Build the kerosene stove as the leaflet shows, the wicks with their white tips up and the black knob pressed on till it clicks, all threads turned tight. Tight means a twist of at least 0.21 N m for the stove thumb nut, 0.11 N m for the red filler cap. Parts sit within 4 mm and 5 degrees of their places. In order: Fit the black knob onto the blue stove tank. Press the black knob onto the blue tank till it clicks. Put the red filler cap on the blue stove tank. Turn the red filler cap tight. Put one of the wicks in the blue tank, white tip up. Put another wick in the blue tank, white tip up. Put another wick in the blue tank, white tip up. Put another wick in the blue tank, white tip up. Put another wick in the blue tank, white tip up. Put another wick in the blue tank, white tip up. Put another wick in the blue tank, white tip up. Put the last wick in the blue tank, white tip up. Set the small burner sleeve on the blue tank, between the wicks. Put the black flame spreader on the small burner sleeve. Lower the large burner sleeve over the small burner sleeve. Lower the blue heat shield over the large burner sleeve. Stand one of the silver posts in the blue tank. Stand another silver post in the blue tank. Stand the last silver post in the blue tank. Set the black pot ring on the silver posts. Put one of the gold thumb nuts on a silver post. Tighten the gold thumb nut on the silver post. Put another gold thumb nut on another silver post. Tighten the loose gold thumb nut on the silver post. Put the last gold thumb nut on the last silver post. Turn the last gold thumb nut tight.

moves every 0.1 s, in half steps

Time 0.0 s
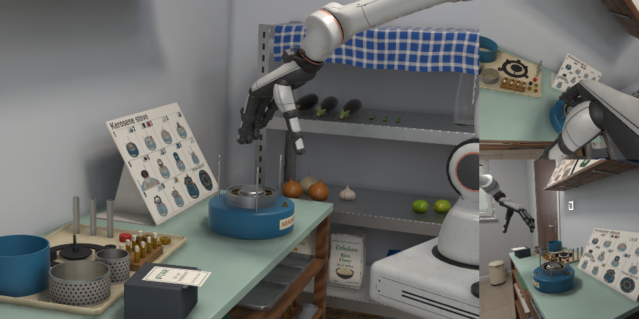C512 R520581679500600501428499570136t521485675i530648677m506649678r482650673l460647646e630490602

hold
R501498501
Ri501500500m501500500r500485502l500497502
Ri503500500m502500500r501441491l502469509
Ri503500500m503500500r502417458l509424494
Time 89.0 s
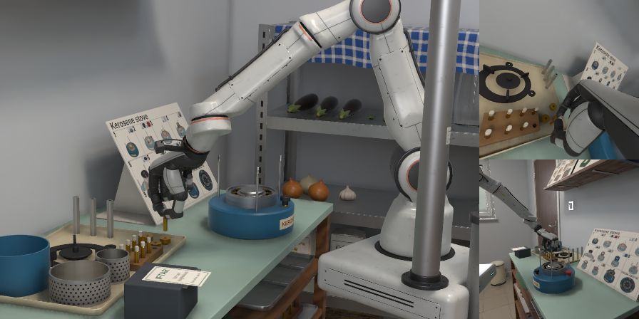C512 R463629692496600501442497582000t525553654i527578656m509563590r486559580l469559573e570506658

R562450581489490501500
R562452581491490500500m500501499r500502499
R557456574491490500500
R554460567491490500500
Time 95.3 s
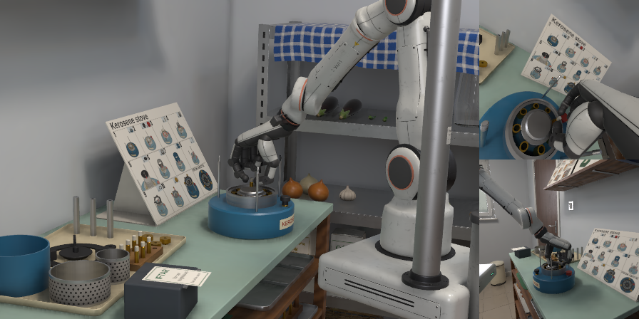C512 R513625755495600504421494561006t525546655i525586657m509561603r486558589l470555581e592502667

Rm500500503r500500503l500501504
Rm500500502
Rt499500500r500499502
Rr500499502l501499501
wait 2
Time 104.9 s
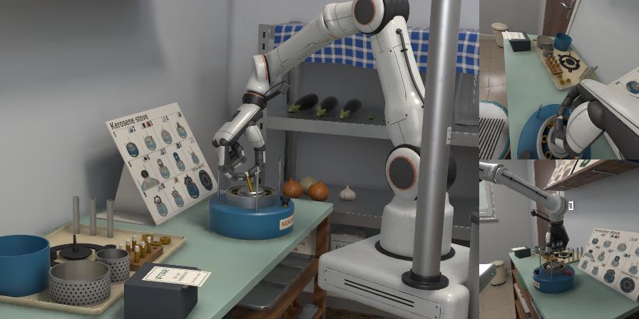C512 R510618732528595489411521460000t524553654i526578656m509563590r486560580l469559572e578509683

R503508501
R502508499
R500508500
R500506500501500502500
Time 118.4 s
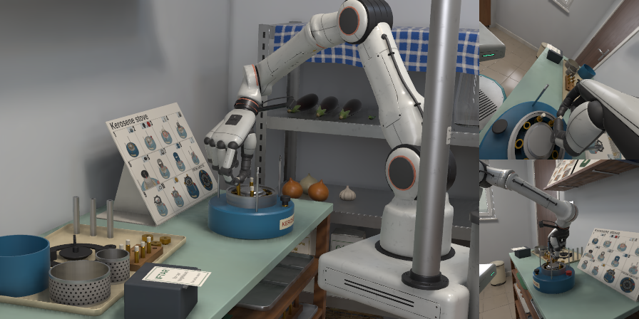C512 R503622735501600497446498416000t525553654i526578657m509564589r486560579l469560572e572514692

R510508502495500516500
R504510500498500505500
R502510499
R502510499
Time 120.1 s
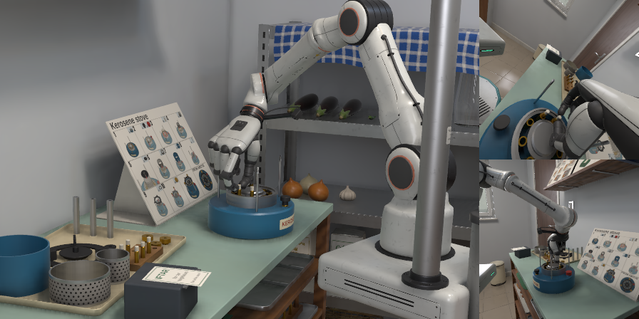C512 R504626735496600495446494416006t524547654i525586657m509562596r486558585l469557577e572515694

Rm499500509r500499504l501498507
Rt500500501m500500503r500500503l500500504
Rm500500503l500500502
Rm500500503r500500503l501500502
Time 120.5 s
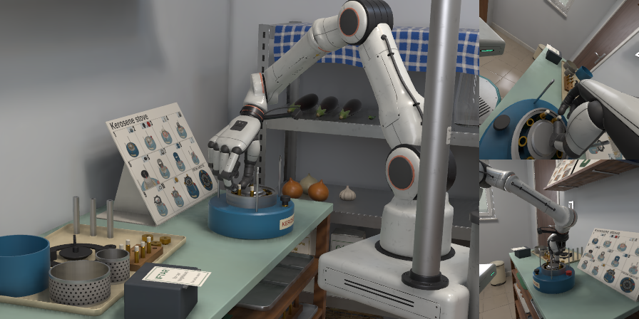C512 R504626735496600495446494416006t524547655i525587657m509562603r486558589l469557581e572515694

Rr500500503l501500502
Rr500500503
Rm500500501r500500503l500499502
hold
hold
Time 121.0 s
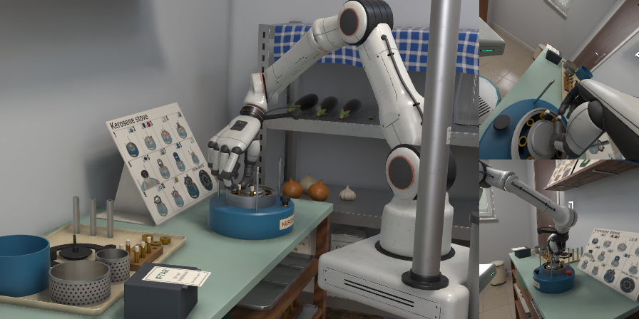C512 R504626735496600495446494416006t524547655i525587657m509561605r486557594l469556585e572515694

R501480497l501500500
R500464496
R494454487500508500500
R484456477500518500500
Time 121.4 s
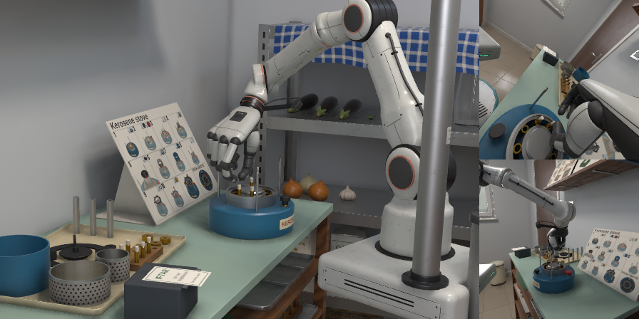C512 R502618733496600495443494418006t524547655i525587657m509561605r486558594l470556585e574513691

R471470459500528500500
R459488444500532500500
R455500440500534500500
R455506442500536500500
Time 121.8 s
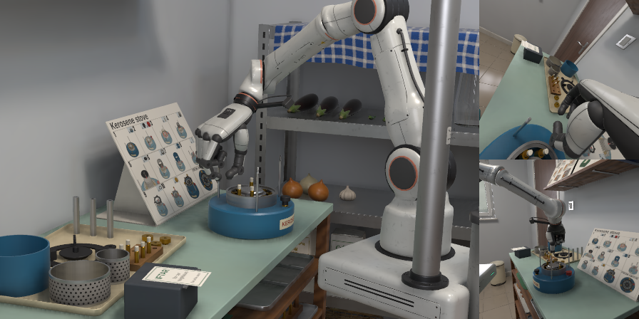C512 R493616722497600496424495435006t524547655i525587657m509561605r486558594l470556585e578508681

R462510445499536503500
R462510445500536504500
R463510449502536504500
R464510451501536502500
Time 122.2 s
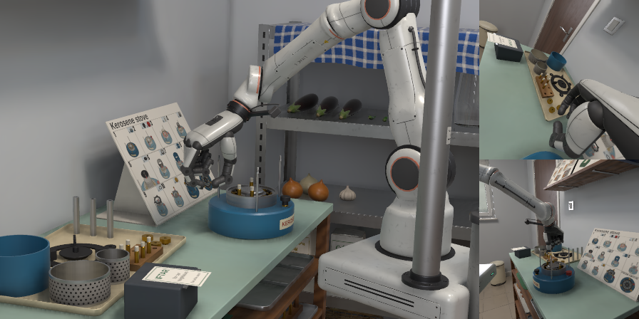C512 R484619711496600497409495458006t524547655i525587657m509561605r486558594l470556585e581505673

R464510451501536502500
R462510450502536504500
R464510451502536504500
R465510453502536504500
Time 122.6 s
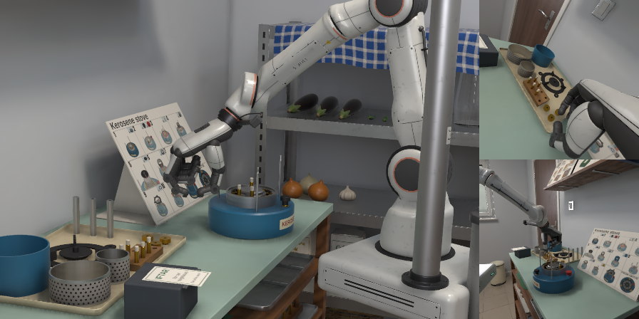C512 R475621700495600499401495485006t524547655i525587657m509561605r486558594l470556585e584503666

R463512449501536502500
R464512451501534502500
R472508462501526502500
R481504471503520501500
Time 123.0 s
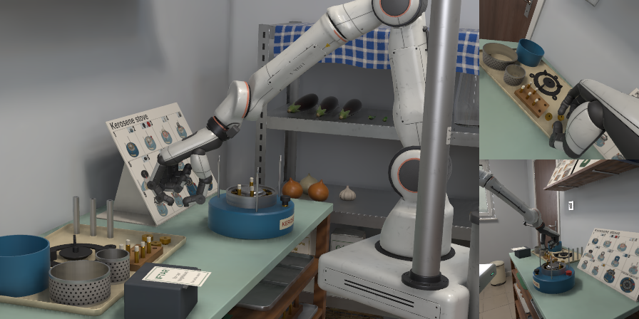C512 R468624691495600500400495508006t524547655i525587657m509561605r486558594l470556585e584503662

R484504477503516501500
R484504477501514502500
R485504479500514500500
R488504484500512500500
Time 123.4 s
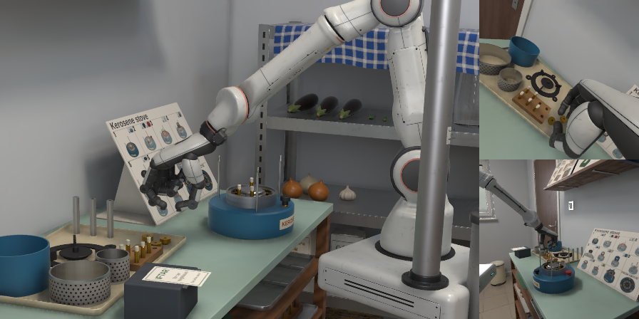C512 R464625686495600501402495519006t524547655i525587657m509561605r486558594l470556585e583503661

R488504486501510502500
R490504485501510502500
R490504485500512500500
R490504485500512500500
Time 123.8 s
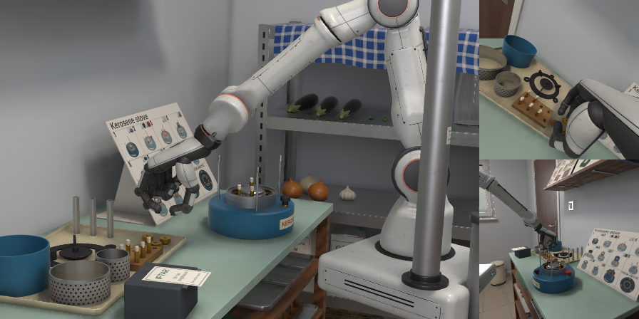C512 R461626682494600502404494527006t524547655i525587657m509561605r486558594l470556585e581504660

R489504487500510500500
R488506486500510500500
R488512484501514502500
R484516481501514502500
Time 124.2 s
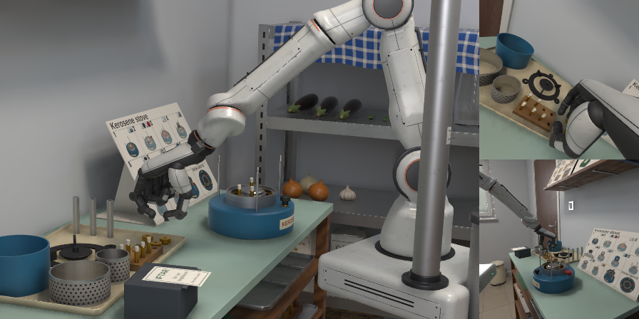C512 R458629678495600502406494535006t524547655i525587657m509561605r486558594l470556585e577504659

R484516481501514502500
R484516481501514502500
R488522486501514502500
R494522492501512502500
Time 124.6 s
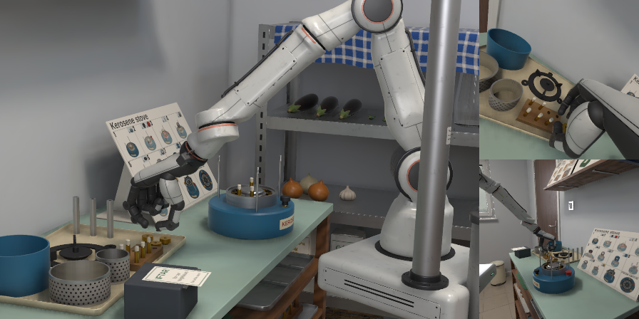C512 R455634675494600503411494544006t524547655i525587657m509561605r486558594l470556585e571506658

R499512498500506500500
hold
hold
hold
hold
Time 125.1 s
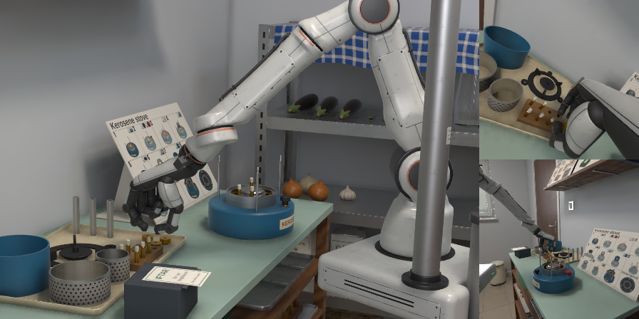C512 R454635675495600503411494546006t524547655i525587657m509561605r486558594l470556585e570507658

R496512497
R489526496
R492530497
R497526499
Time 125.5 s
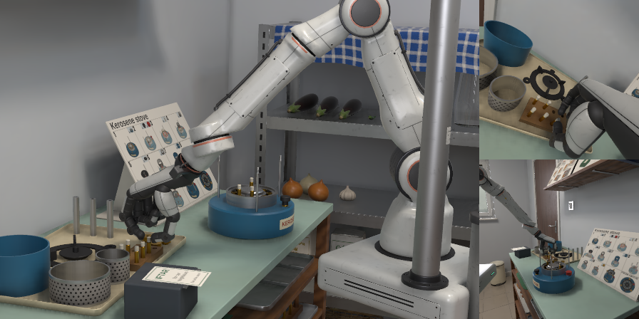C512 R453641674495600503411494546006t524547655i525587657m509561605r486558594l470556585e565508658

R500514500
hold
hold
hold
hold
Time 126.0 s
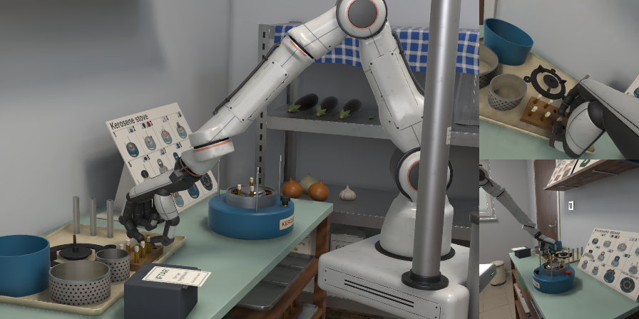C512 R452642674495600503411494546006t524547655i525587657m509561605r486558594l470556585e564509658

hold
R503500501t500505500i500495500
R503502501
Ri500494500
Rt500503500i501494500
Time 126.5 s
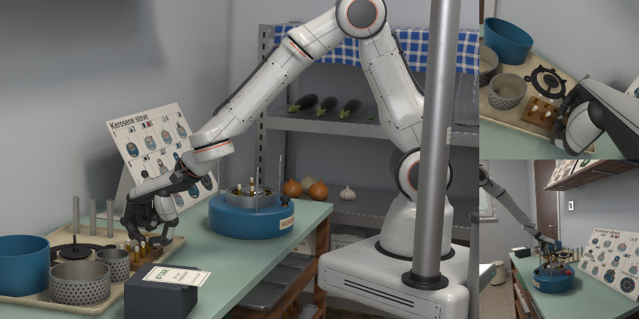C512 R453643674495600503411494546000t524551655i525582657m509561605r486558594l470556585e563509658

Rt500503500i501494500
Rt500499499i500499499
Rt500502498i500498498m500500499r500500499l500500499
Rt501505496i501495496m500500496r500500496l500500496
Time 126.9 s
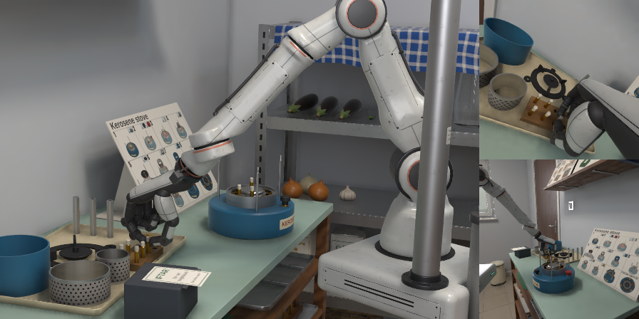C512 R453643674495600503411494546000t524551655i526579657m509562605r486558594l470556584e563509658

Rt501507496i501493496m500499495l501500496
Rt501506497i501494497m500500495r500500496l501501496
Rt501507498m500500495r500500496l501501496
Ri501494498m500500495r500500496
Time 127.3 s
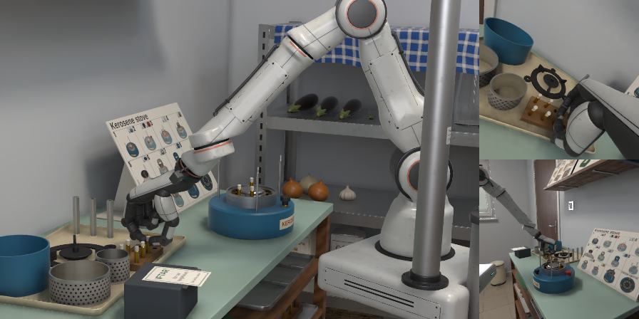C512 R453643674495600503411494546000t524552654i526578656m509562599r486557588l470557579e563509658

R503496501m500500496r500501496l500501497
R503482501i501494497m500500496r500501496l500501497
R503464501500502500500m500500496r499501496l500501497
R509444509498504501500m500500496r499501496l500501497
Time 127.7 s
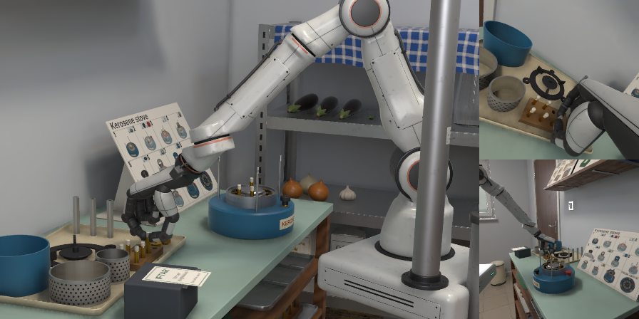C512 R453639674495600503412494546000t524553654i526578656m509561593r486558583l470558575e566508658

R516430519497506499500
R530428539494510496500m500502498r500502498l500501498
R542432557491512496500
R549442572491512496500
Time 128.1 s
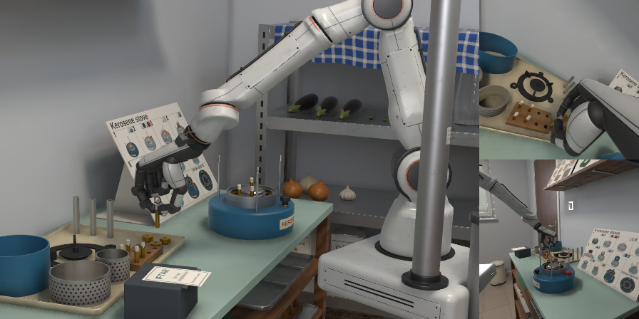C512 R458624682495600499415496553000t524553654i526578656m509563590r486560580l469559572e578504658

R552452577491514496500m500501499r499502499
R556460582489516496500
R557462583489516496500
R555462584491516496500
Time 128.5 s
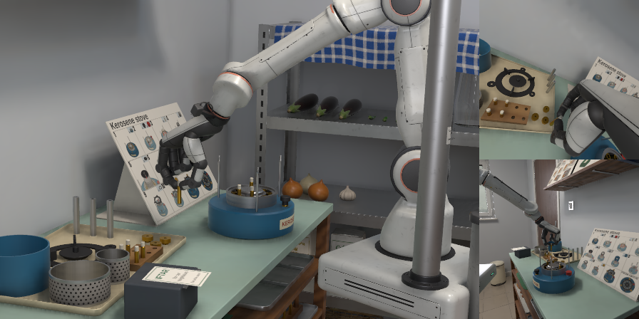C512 R470614699497600492422502562000t524553654i526578656m509564589r485561579l469559572e589502659

R555462584492518497500
R557464583492518497500
R557464583491516496500
R557466588489518496500
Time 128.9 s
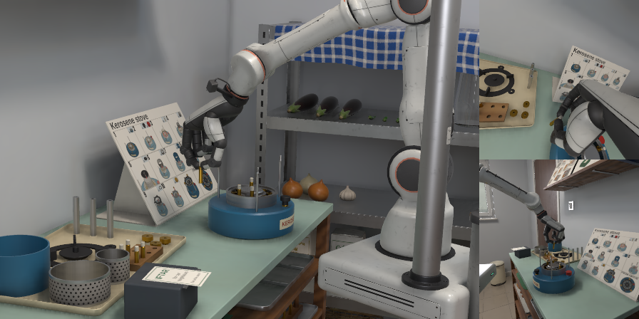C512 R482606718497599485430508571000t524553654i526578656m509564589r485561579l469559572e594502659

R556468586490518498500
R559474587493518499500
R559482587493516499500
R558494585492516497500
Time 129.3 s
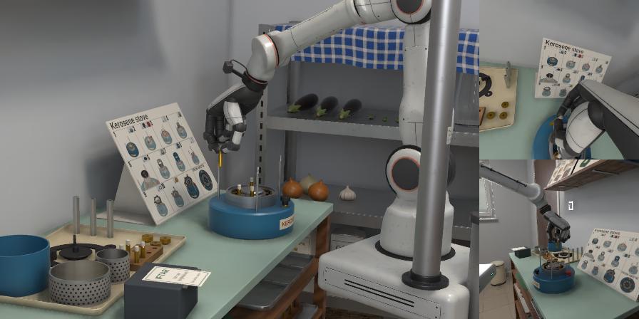C512 R494601736494597478440514579000t524553654i526578656m509564589r485561579l469559572e594502660

R553506581493514499500
R544524565496512500500
R538538555497512499500
R525552537497510499500
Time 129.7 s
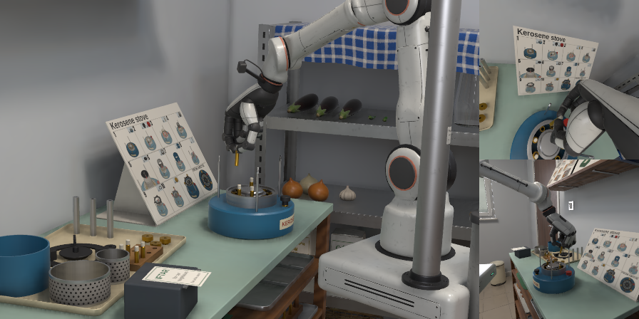C512 R504606751492596473448519583000t524553654i526578656m509564589r485561579l469559572e591503667

R515558522497508499500
R510552511499506498500
R506536504500504500500
R502516499
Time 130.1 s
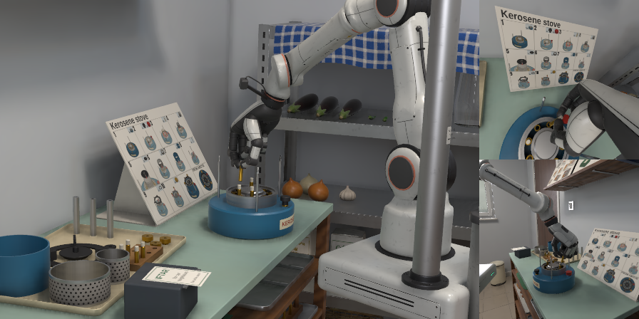C512 R506616754491595471452521585000t524553654i526578656m509564589r485561579l469559572e588504672

hold
hold
hold
hold
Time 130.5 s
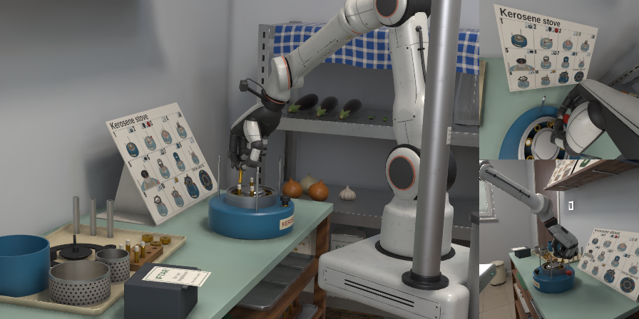C512 R506617754490595472452521585000t524553654i526578656m509564589r485561579l469559572e588504672

R499504498
R498508496
R498508496499500498500
R501506497
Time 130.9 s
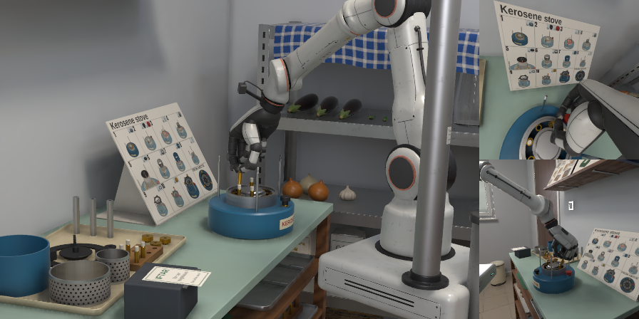C512 R505619754491595471452521585000t524553654i526578656m509564589r485561579l469559572e587504672

R502508499
R503508501
R501506502503500501500
R503504501506500499500
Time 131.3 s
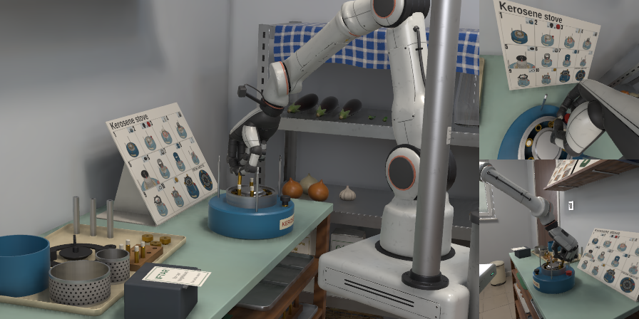C512 R505621754491596472452520585000t524553654i526578656m509564589r485561579l469559572e587504673

R503502496514502497500
R503500492522502496500
R501500488526502494500
R500502487526502494500
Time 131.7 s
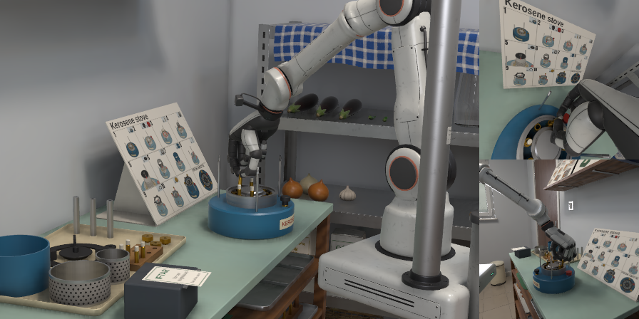C512 R505621753494599488454508588000t524553654i526578656m509564589r485561579l469559572e589503668

R500502487524502495500
R499502489522500496500
R500504491519500497500
R501506493514500497500
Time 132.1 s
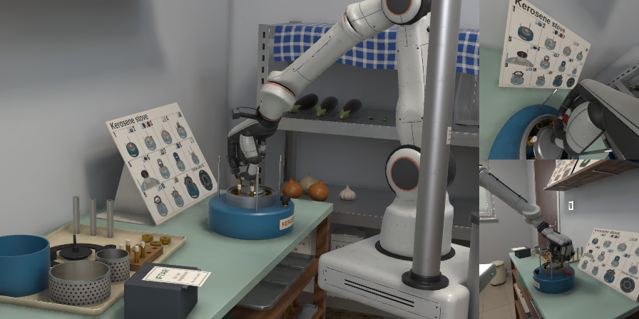C512 R505622752497600503454496589000t524553654i526578656m509564589r485561579l469559572e591502664

R501508497508500498500
R500510500
R503512501
R503508501
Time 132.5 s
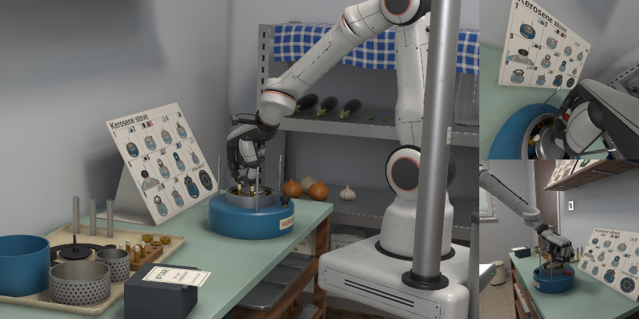C512 R505624752497600505454494588000t525553654i526578656m509564589r485561579l469559572e590502664

R502506499
hold
hold
hold
Rt501504498i501497499
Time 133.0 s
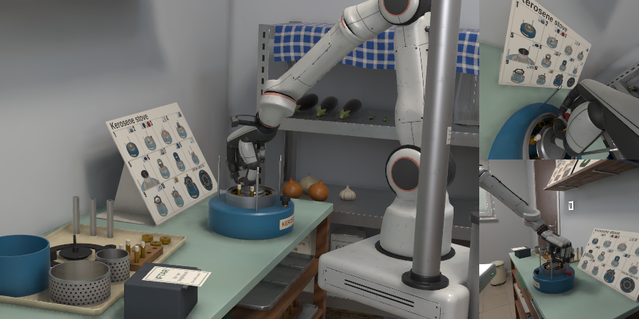C512 R505625751497600505454494588000t525553654i526578656m509564589r485561579l469559572e589502665

R503500501t500501500i500499500
Rt500499500i500501500
Rt500498500i500501500
Rt500498500i500502500
